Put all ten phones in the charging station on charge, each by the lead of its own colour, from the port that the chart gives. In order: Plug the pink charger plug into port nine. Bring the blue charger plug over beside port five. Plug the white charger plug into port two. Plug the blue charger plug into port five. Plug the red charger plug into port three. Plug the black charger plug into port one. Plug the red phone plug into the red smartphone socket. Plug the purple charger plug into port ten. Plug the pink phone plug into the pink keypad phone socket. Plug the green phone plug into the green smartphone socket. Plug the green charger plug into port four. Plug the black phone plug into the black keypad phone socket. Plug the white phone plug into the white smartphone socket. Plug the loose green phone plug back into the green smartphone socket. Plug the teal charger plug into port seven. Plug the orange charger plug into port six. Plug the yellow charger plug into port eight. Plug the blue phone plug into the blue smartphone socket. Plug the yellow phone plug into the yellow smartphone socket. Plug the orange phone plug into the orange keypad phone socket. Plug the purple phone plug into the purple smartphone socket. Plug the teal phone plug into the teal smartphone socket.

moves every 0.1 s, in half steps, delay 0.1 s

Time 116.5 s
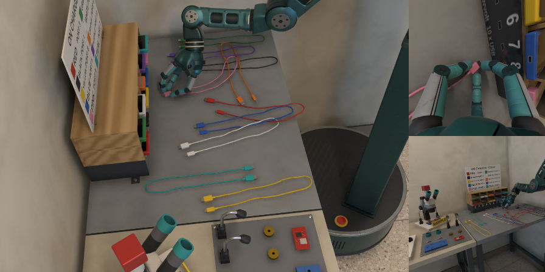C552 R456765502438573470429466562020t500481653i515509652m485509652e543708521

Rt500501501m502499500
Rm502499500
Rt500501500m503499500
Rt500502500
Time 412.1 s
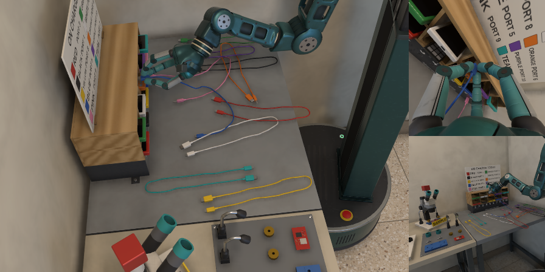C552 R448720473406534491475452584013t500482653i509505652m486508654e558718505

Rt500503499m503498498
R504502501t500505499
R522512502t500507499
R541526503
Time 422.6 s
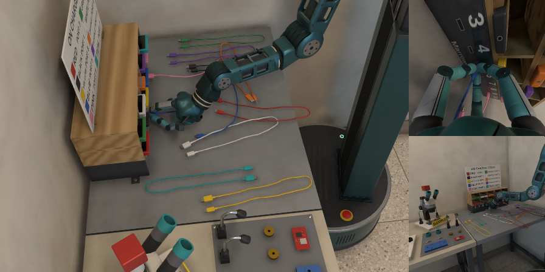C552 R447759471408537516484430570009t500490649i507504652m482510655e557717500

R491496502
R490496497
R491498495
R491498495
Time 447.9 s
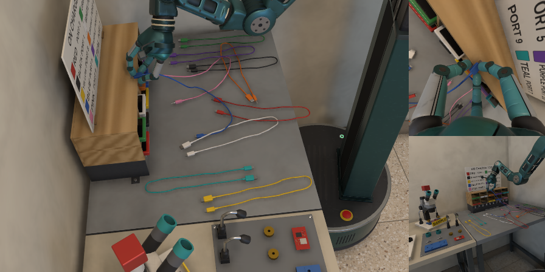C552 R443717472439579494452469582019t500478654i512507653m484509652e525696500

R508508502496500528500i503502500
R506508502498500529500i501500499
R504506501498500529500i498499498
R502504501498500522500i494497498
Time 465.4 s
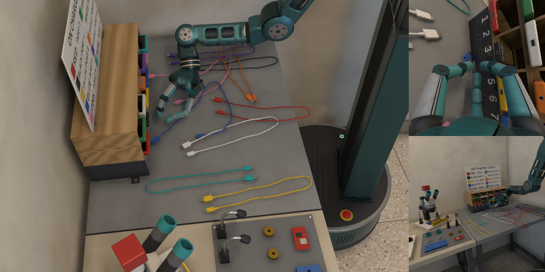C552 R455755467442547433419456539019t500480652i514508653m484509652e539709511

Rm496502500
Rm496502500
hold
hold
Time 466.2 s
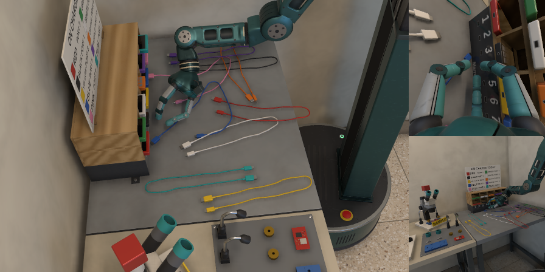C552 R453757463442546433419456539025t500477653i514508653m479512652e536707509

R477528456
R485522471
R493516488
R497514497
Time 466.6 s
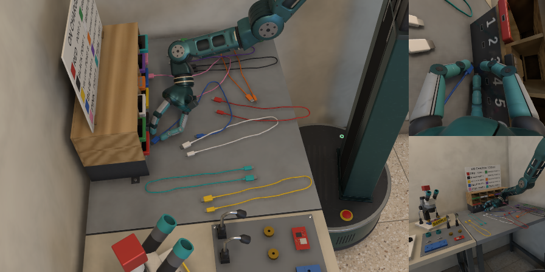C552 R449762456442546433419456539025t500477653i514508653m479512652e530703506

R497514497
R497512497
R498508499
hold
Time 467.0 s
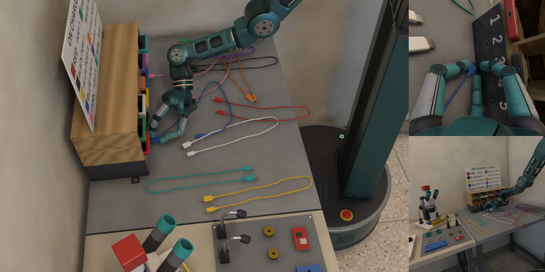C552 R449765456442546433419456539025t500477653i514508653m480512652e528701506

Rm500500501
Rm500500501
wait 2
Rt500503501m502499501
hold
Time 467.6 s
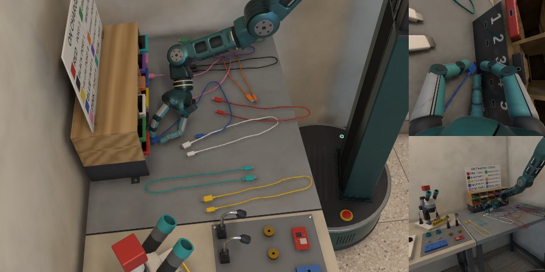C552 R449765456442547433419456539023t500478653i514508653m481511653e528702506

Rt500503500m502499500
Rt500505499
Rm501499500
hold
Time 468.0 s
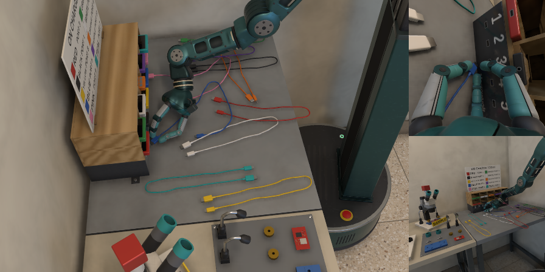C552 R449765456442547433419456539019t500483653i514508653m482510653e528702506

Rm501499500
hold
Rm502499500
Rt500501500
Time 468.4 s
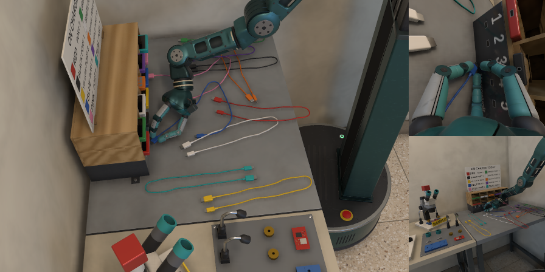C552 R449765456442547433419456539018t500483653i514508653m483510653e528702506

Rt500502500
hold
R502500501500502500500t500503499
R509500505505504495500m502499500
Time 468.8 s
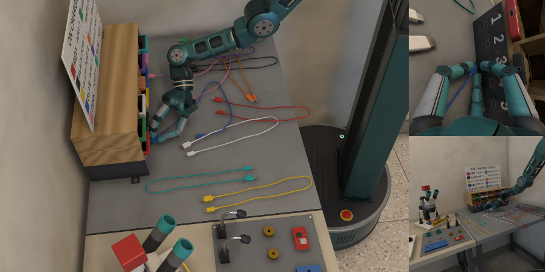C552 R449765456442547433420456540017t500484653i514508653m483510654e528702506

R521500508512506489500t500502499
R526498511514508487500t500501499
R528498512515510485500t500500499
R526498511518508480500
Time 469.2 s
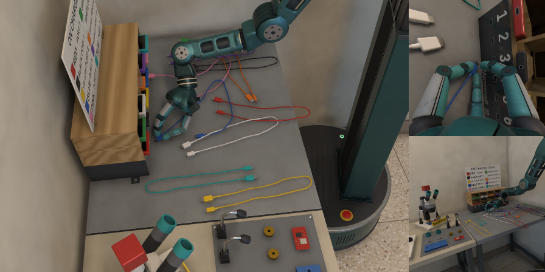C552 R455765459443560443418460540017t500484652i514508653m484509654e536707506

R522498510523508477500t500500501
R522500510524508475500t500500501
R522500510524508474500
R520500510524508474500t500501500m501499500
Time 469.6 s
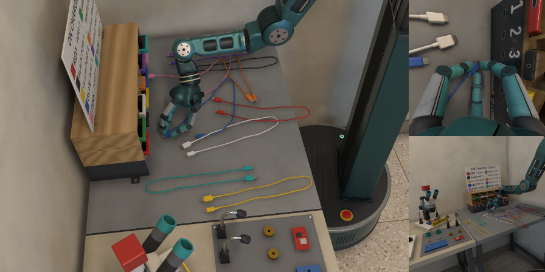C552 R459765461451576456414467539017t500483653i514508653m485509654e536707503

R517500507522506473500t500502499
R515502506520506474500t500502498
R513502506520506474500
R515502506520506474500t500503498
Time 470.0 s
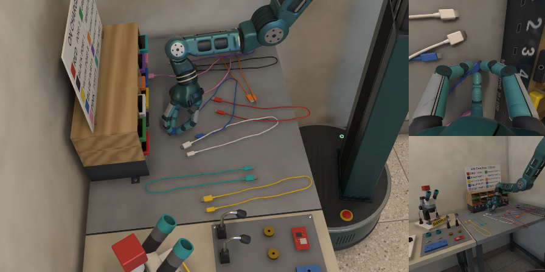C552 R463765463465589471411478539016t500484652i514508653m486508654e531704500

R513504506520506474500
R507506504520504474500
R500506500519500476500t500503500
R497506497517500476500t500502500
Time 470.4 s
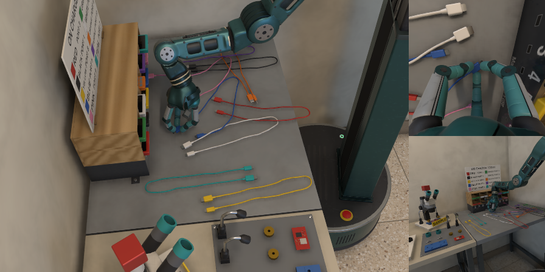C552 R464765464481597485409488539015t500484652i514508653m486508654e522695496

R497506497517500478500
R500506500510500486500t500501500
hold
Rt500500501m502499499
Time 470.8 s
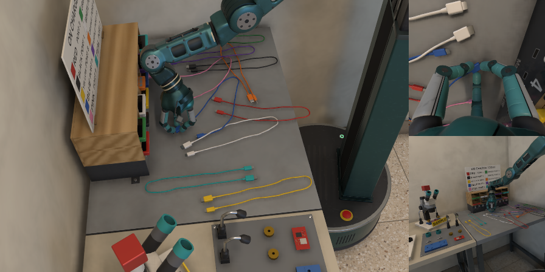C552 R464765464491599493408494539016t500485653i514508652m485509654e513684492

hold
Rt500499500
hold
Rt500500499
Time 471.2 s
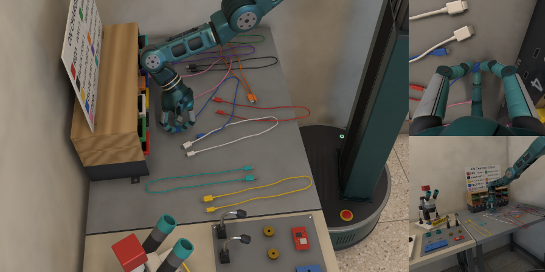C552 R464765464491599493408494539016t500484653i513508652m485509654e513684492

Rt500500499m501500500
hold
Rt500501499
hold
Rt500501500i501501501
hold
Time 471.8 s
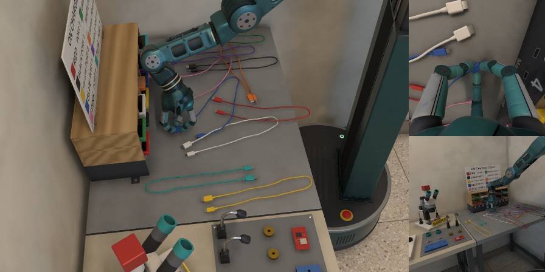C552 R464765464491599493408494539016t500484652i513508652m485509654e513685492

Rt500497500i499500500m498501500
Rt500496500m496502500
Rt500495499m495503500
Rt500499500
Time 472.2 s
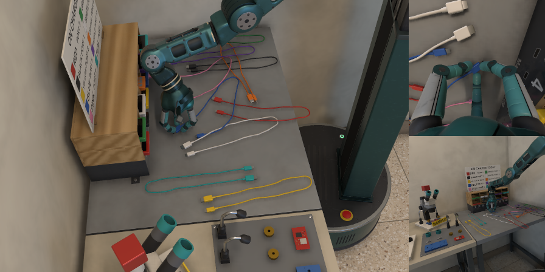C552 R464766464491599493408494539020t500480652i514508652m483510654e513685492

Rt500501500
Rt500502500m499500501
Rt500502500m503498501
Rm505497500
Rm505497500
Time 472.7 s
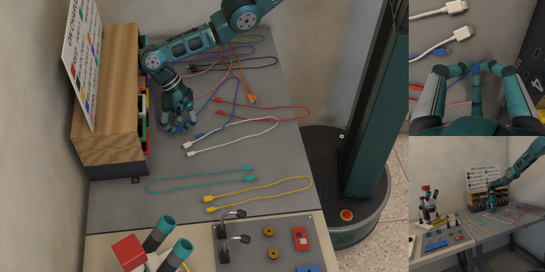C552 R464766464491599493408494539019t500482652i513508652m483510654e513684492

Rm504498500
hold
Rm501499500
Rt500501500m499500500
Rt500503501m505497498
Rt500505501m509495495
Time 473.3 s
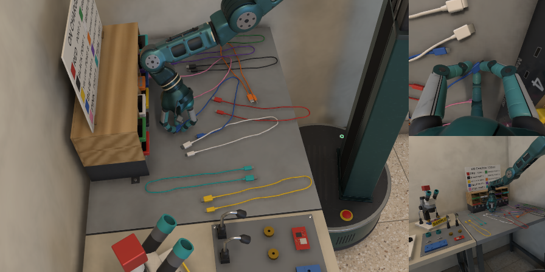C552 R464766465491599493408494539017t500482652i513508652m485509654e513684492

Rt500507501m510494495
Rt500508499m510494495
Rt500508497m510494495
Rt500506496
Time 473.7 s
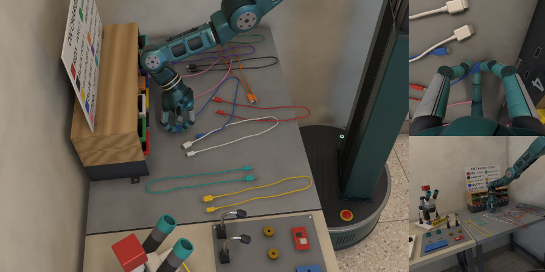C552 R464765464491599493408495539015t500484655i513508652m486508654e513684492

hold
hold
hold
hold
R501500498
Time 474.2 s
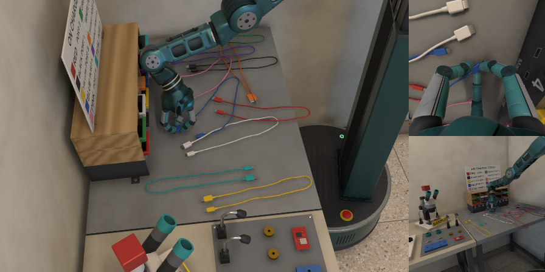C552 R464766464491599493408494539015t500484653i513508652m486508654e513685492

R501492498
R501482498t500500499m504498498
R500474500t500500498m507496497
R500480500t500501497m509495496
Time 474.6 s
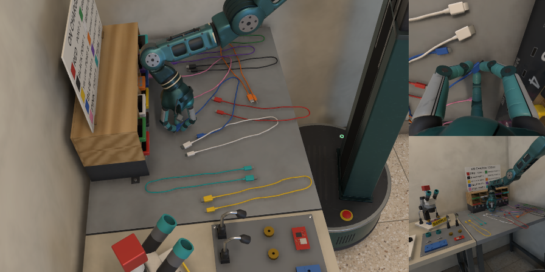C552 R465762464491599493408495538016t500482653i513507652m486508654e515687492

Rt500504497m509495496
Rt500507497m510494495
Rt500510497m510494494
hold
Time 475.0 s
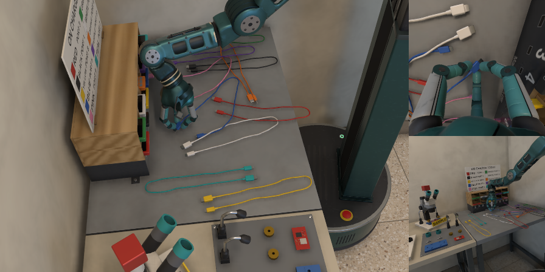C552 R465761464491599493408495538015t500481652i513507652m488507653e515688492

hold
Rt500504500i495497500m502499499
Rt500506499m503498498
Rt500508499i496498501m505497498
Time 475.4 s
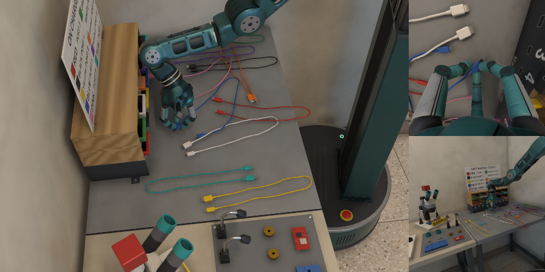C552 R465761464491599493408495538014t500482654i511506653m487508653e515688492

Rt500510497i495497500m508495497
Rt500511495i494497499
Rt500510494i493496497m510494495
hold
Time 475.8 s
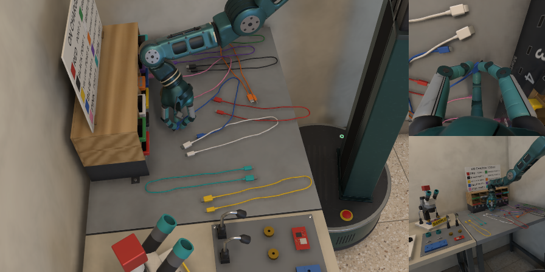C552 R464761464491599493408495538012t500485653i510506654m486508655e515688492

hold
Rt500499500i501501499m507496496
Rt500498500i503502500m509495496
Ri505503500m510494495
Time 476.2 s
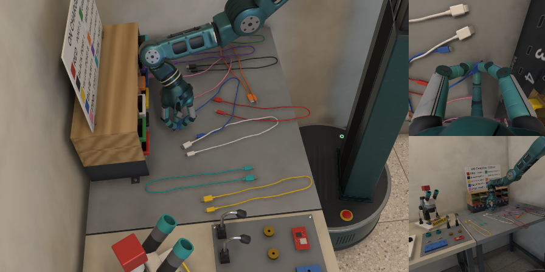C552 R464761464491599493408495538014t500482653i511506654m487508654e515688492

Rt500502498i503502499m510494494
Rt500507497i498499499m510494495
Rt500511495i496498499m509495495
R500498500
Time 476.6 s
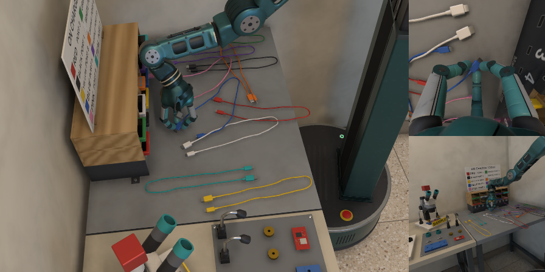C552 R464761464491599493408495538013t500480653i512507653m490506652e515688492

R499484502499500504500
R499468502497500510500t500507499i496498499m499500501
R501472502495500519500t500510499i494496498
R501482502492502529500i492496497
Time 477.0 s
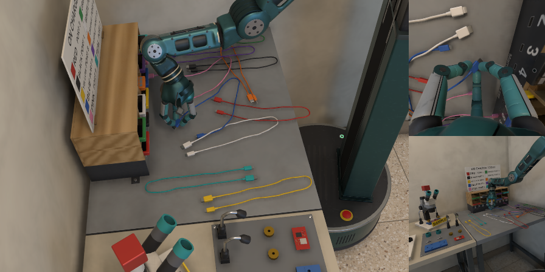C552 R464757464484598491408488539013t500483654i510506653m486508654e521694494

R498470506490508535500t500511497i492495496m505497497
R491448510490514537500t500510495i491495495m508495496
R484426514489522532500t500507495i492495495m510494495
R479414517489530526500
